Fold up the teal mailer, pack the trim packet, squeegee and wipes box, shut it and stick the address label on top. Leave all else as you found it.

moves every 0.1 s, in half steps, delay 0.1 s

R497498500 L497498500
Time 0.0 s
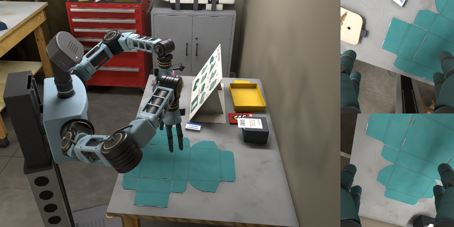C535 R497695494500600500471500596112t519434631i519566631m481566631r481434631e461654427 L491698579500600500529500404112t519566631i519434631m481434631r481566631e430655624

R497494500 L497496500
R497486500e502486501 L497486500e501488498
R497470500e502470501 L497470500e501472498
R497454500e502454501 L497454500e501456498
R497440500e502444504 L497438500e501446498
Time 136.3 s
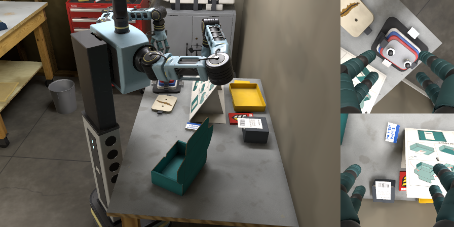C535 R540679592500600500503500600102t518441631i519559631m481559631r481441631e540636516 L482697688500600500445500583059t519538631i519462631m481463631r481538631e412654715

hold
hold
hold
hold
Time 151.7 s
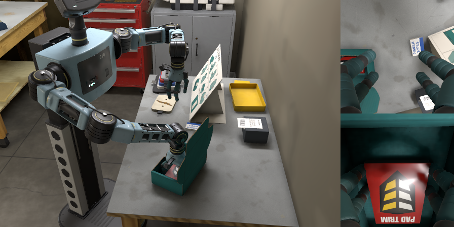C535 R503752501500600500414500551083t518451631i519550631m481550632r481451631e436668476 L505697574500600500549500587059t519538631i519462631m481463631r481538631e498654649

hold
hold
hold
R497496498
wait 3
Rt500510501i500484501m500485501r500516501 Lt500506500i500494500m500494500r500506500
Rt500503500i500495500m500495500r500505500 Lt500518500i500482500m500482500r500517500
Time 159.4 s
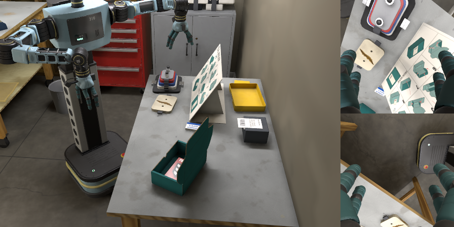C535 R398707581500600500440500580103t518441631i519559631m481559632r481441631e322644582 L511682685500600500592500540112t519566631i519434631m481434631r481566631e486647754

B444546469
B446544470
B448543471
B450541472
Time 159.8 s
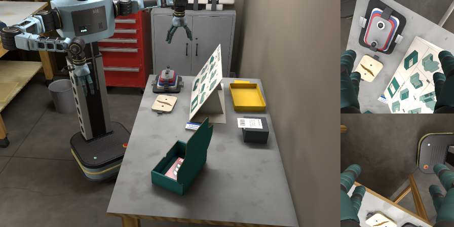C535 R389706609500600500448500585103t518441631i519559631m481559632r481441631e313644618 L510682703500600500595500531112t519566631i519434631m481434631r481566631e492647774

B452539473
B454536474
B457534476
B461532478
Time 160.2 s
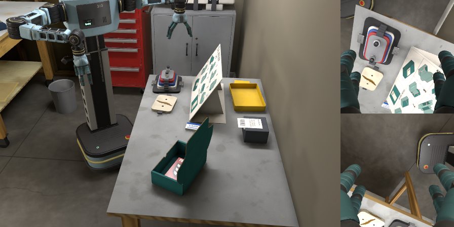C535 R382707635500600500455500589103t518441631i519559631m481559632r481441631e307644649 L511682718500600500597500524112t519566631i519434631m481434631r481566631e499647790

B464529480
B467526482
B471523484
B475520486
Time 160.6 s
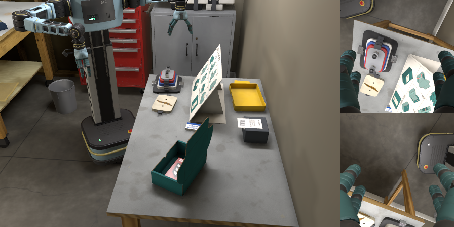C535 R379707654500600500460500592103t518441631i519559631m481559632r481441631e305644673 L513683729500600500598500518112t519566631i519434631m481434631r481566631e505647802

B479517489
B482514491
B487510493
B491507495
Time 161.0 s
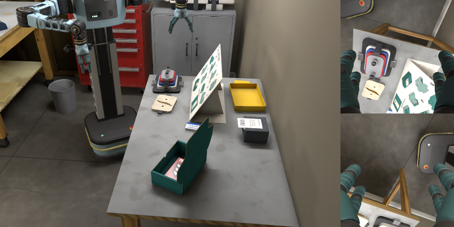C535 R378707666500600500464500593103t518441631i519559631m481559632r481441631e304644687 L514682736500600500599500514112t519566631i519434631m481434631r481566631e509647809

hold
B499503498
B500508496
B500517492
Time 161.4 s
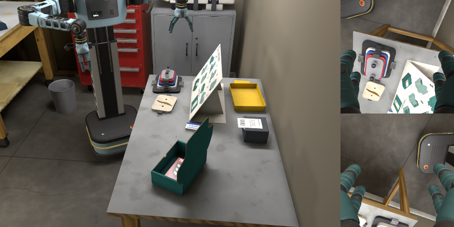C535 R377707669500600500465500594103t518441631i519559631m481559632r481441631e304644691 L514682738500600500599500513112t519566631i519434631m481434631r481566631e510647811

B500526488
B500535484
B500542481
B501548478
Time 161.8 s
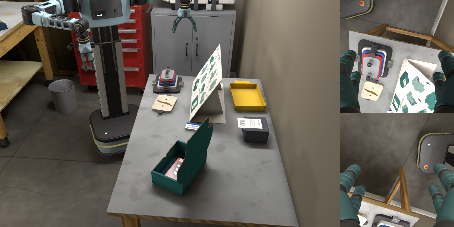C535 R382707672500600500468500595103t518441631i519559631m481559632r481441631e310644698 L521682737500600500600500510112t519566631i519434631m481434631r481566631e520647811

B501554476
B501558473
B502561472
B502564471
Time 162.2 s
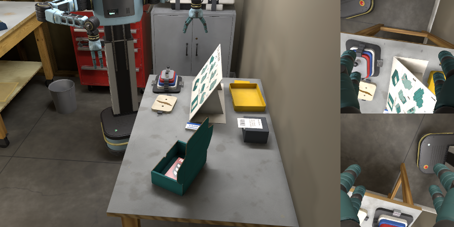C535 R395707680500600500475500597103t518441631i519559631m481559632r481441631e325644710 L538682734500600500600500503112t519566631i519434631m481434631r481566631e542647808

B502565470
B501564470
B502562471
L496498502 B501560473
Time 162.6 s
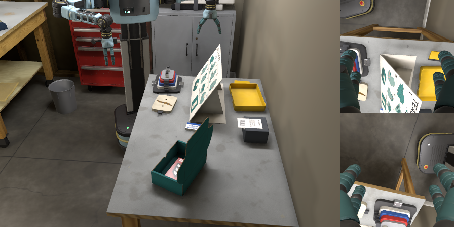C535 R411707688500600500483500599103t518441631i519559631m481559632r481441631e344644725 L559683730500600500600500494112t519566631i519434631m481434631r481566631e568647803

B501556474
B501551476
B501545479
B501539483
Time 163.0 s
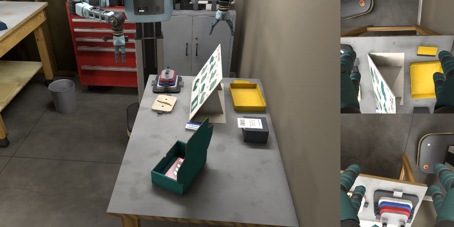C535 R426706695500600500491500600103t518441631i519559631m481559632r481441631e361644736 L576683725500600500599500486112t519566631i519434631m481434631r481566631e591647797

B500531486
B500522490
B500513494
hold
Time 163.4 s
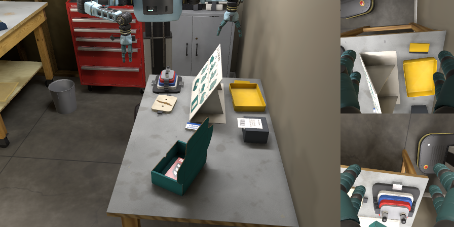C535 R435707697500600500495500600103t518441631i519559631m481559632r481441631e372644742 L586683721500600500598500482112t519566631i519434631m481434631r481566631e604647792

hold
hold
hold
hold
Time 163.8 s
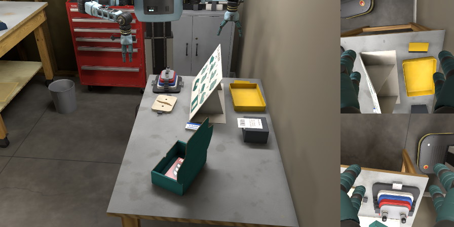C535 R435707698500600500496500600103t518441631i519559631m481559632r481441631e373644742 L586682720500600500598500482112t519566631i519434631m481434631r481566631e605647792

hold
hold
hold
L500504500
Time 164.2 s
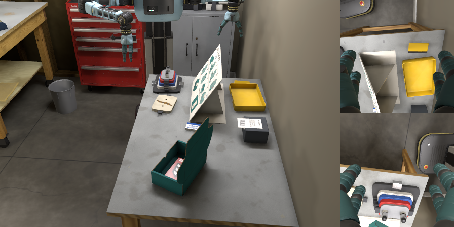C535 R435707698500600500496500600103t518441631i519559631m481559632r481441631e373644742 L587683721500600500598500482112t519566631i519434631m481434631r481566631e605647792

L519538487
L541576471
L558608458
L567622452
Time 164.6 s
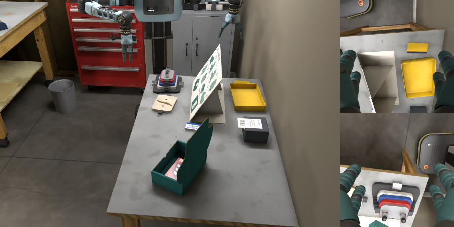C535 R435707698500600500496500600103t518441631i519559631m481559632r481441631e373644742 L589687719500600500598500482112t519566631i519434631m481434631r481566631e605648792

L565628451
L562630451
L554634450
L546638450
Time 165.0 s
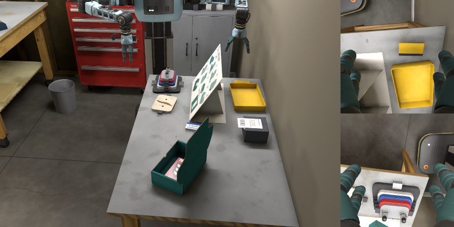C535 R435707698500600500496500600103t518441631i519559631m481559632r481441631e373644742 L599707711499600501598501482112t519566631i519434631m481434631r481566631e604652787

L541640451
L537634453
L526598467
hold
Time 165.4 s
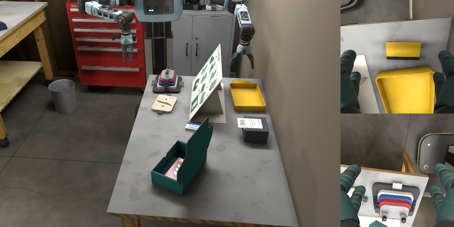C535 R435707698500600500496500600103t518441631i519559631m481559632r481441631e373644742 L607728702499600501598501482112t519566631i519434631m481434631r481566631e601659777

L505520494
hold
hold
hold
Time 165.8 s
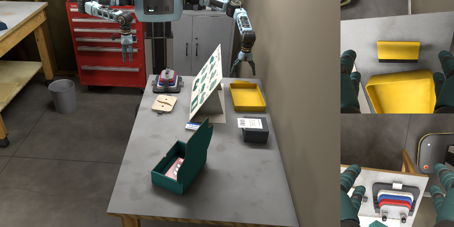C535 R435707698500600500496500600103t518441631i519559631m481559632r481441631e373644742 L609736700500600500598500482112t519566631i519434631m481434631r481566631e599662774

hold
hold
L499498502
L499498502
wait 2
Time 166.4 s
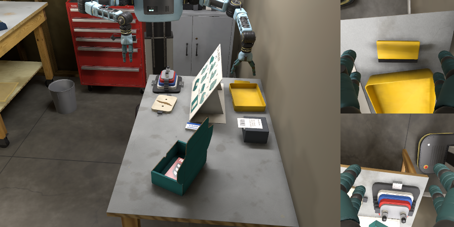C535 R435707698500600500496500600103t518441631i519559631m481559632r481441631e373644742 L609736700500600500598500482112t519566631i519434631m481434631r481566631e599662774

L498520499e494502488
L499540494
L499558494
L500562493
L498558496
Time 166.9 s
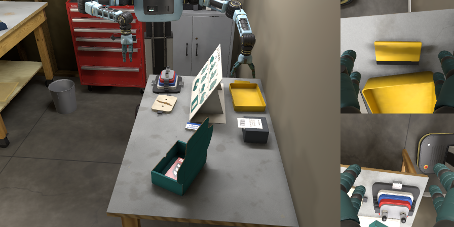C535 R435707698500600500496500600103t518441631i519559631m481559632r481441631e373644742 L609741699500600500598500482112t519566631i519434631m481434631r481566631e598664771

L498550499
L499544502
L498538503
L499526502
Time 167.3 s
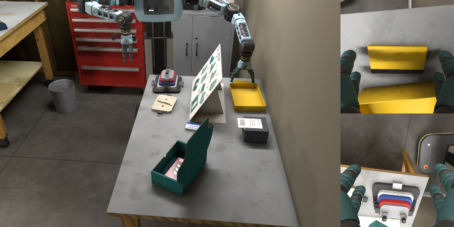C535 R435707698500600500496500600103t518441631i519559631m481559632r481441631e373644742 L609750698500600500598500482112t519566631i519434631m481434631r481566631e595668769

hold
hold
hold
hold
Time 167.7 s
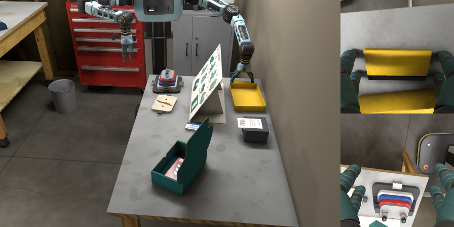C535 R435707698500600500496500600103t518441631i519559631m481559632r481441631e373644742 L609753698500600500598500482112t519566631i519434631m481434631r481566631e594669768

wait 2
Lt500488500i500512500m500512500r500488500
L499500502m500513500
Lt500488500i500511500m500512500r500489500
Lt500496500i500510500m500510500r500491500
Lt500499500i500499500m500501500r500501500
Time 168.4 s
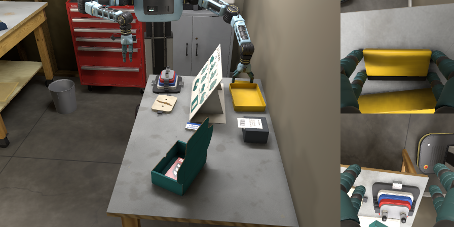C535 R435707698500600500496500600103t518441631i519559631m481559632r481441631e373644742 L609753698500600500598500482094t519555631i519444632m481445631r481555631e594669768

Lt500494501i500507501m500508501r500493501
Lt500488501i500515502m500516502r500483502
Lt500484501i500523501m500523501r500476501
Lr500478501
Lm500523501
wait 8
L498492503
L498480503
L499456502
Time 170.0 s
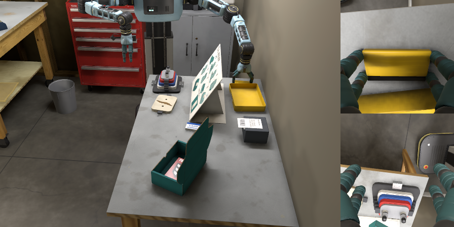C535 R435707698500600500496500600103t518441631i519559631m481559632r481441631e373644742 L609753698500600500598500482090t519552631i519446632m481446631r481553632e594669768

L499426502
L494400508
L489378519
L485368531
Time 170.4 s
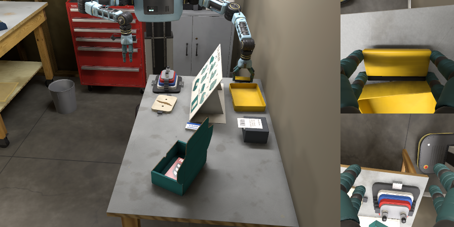C535 R435707698500600500496500600103t518441631i519559631m481559632r481441631e373644742 L609744698500600500598500482090t519552631i519446632m481446631r481553632e597665770

L483362537
L479362539
L473364537
L458366534
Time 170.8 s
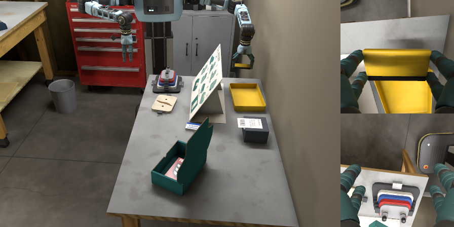C535 R435707698500600500496500600103t518441631i519559631m481559632r481441631e373644742 L607723703500600499598500482090t519552631i519446632m481446631r481553632e602658779

L444370529
L431374527
L424378524
L422378523e500476490
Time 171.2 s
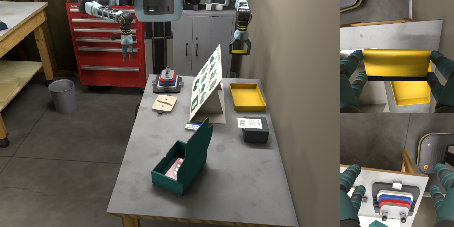C535 R435707698500600500496500600103t518441631i519559631m481559632r481441631e373644742 L599703707500600499598500482090t519552631i519446632m481446631r481553632e604652784

L420378521
L433398518
L455434514
L477468508
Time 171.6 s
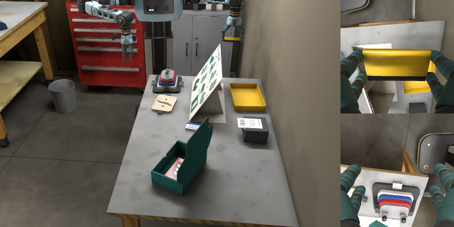C535 R435707698500600500496500600103t518441631i519559631m481559632r481441631e373644742 L587684710500600499598499482090t519552631i519446632m481446631r481553632e604649783

hold
hold
hold
hold
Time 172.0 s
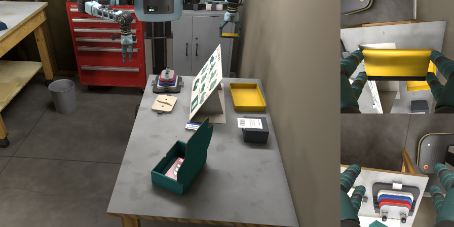C535 R435707698500600500496500600103t518441631i519559631m481559632r481441631e373644742 L585680711500600500598500482090t519552631i519446632m481446631r481553632e603648782

B500498501
B501491504
B502482509
B503472514
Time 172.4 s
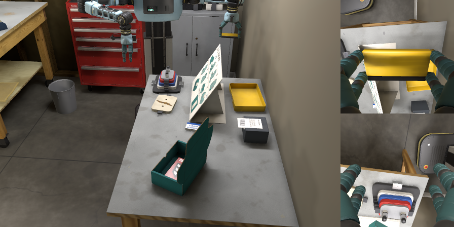C535 R435706697500600500495500600103t518441631i519559631m481559632r481441631e372644741 L584681712499600500598501482090t519552631i519446632m481446631r481553632e602648782

B503463518
B504454521
B506447525
B507441528
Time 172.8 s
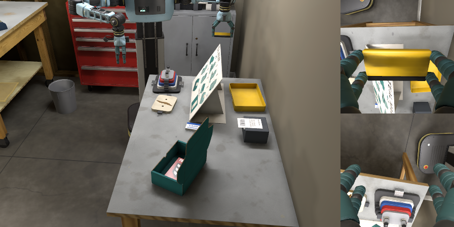C535 R424707692500600500489500599103t518441631i519559631m481559632r481441631e360644734 L572680715500600500599500488090t519552631i519446632m481446631r481553632e589648786

B507437530
B507434532
B508432533
B508431533
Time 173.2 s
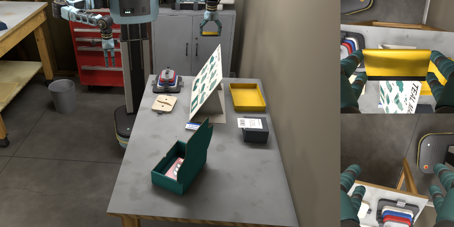C535 R408707682500600500480500598103t518441631i519559631m481559632r481441631e342644719 L554680719500600500600500497090t519552631i519446632m481446631r481553632e565648791

B508432532
B507435531
B507438530
B506443528
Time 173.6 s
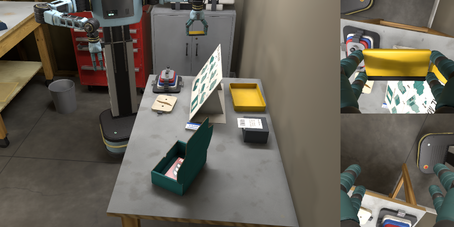C535 R392707671500600500471500596103t518441631i519559631m481559632r481441631e324644700 L534680721500600500600500506090t519552631i519446632m481446631r481553632e538648794

B506450524
B504457520
B503465517
B502474513
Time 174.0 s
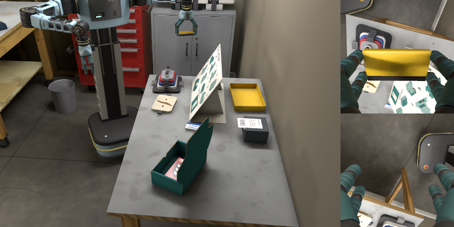C535 R382707661500600500465500593103t518441631i519559631m481559632r481441631e310644685 L520680721500600500599500513090t519552631i519446632m481446631r481553632e518648794

B502484508
hold
L505502504500500500500 B503497502
B506496503
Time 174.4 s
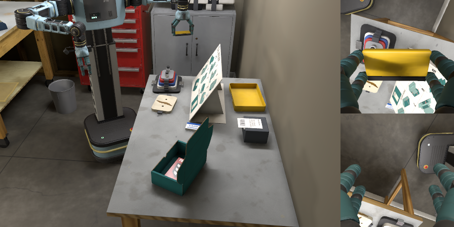C535 R379707658500600500463500593103t518441631i519559631m481559632r481441631e306644680 L516680721500600500599500515090t519552631i519446632m481446631r481553632e510648794

B511492506
B515489508
B520485510
B525482513
